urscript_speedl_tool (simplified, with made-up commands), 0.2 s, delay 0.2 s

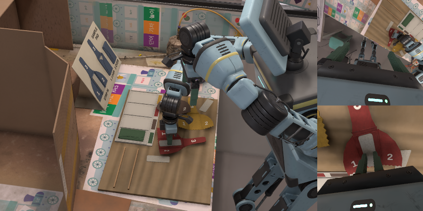R 87 1457 1454, 1 100 -1, 10 -1 -99, 18. L 124 925 1154, 0 100 0, -16 0 99, 110. Base. Camera 2251, 2 65 76, 100 -3 0

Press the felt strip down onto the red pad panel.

right: speedl(in_tool([0.002, -0.002, 0.020, 0.00, 0.00, 0.00]), a=5)
right: rq_move(213)
left: speedl(in_tool([0.000, 0.000, 0.000, 0.00, 0.00, 0.00]), a=5)
left: rq_move(0)
set_base([0.000, 0.000, 0.00])
